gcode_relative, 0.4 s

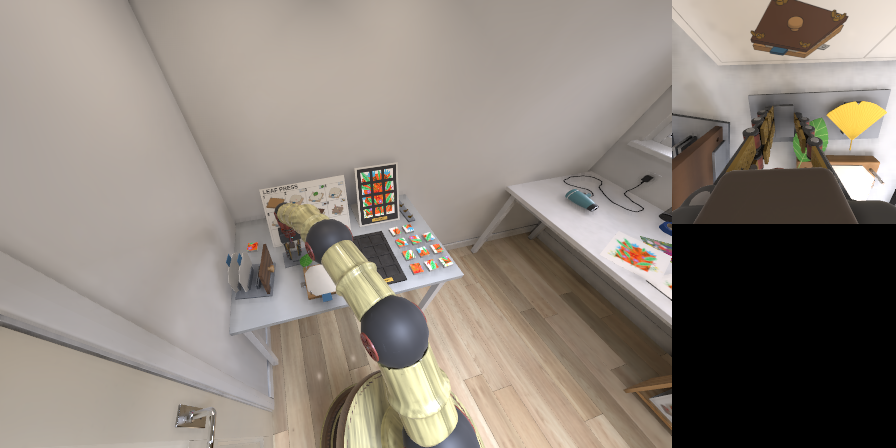R 712 352 32, 1 0 -100, 25 -97 0, 32. Base. Camera 61 192 928, 68 -4 -73, -6 -100 0

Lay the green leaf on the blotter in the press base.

G91 G1 X3.2 Y9.5 Z-0.4 A0.3 B0.2 C-3.0 S27.8
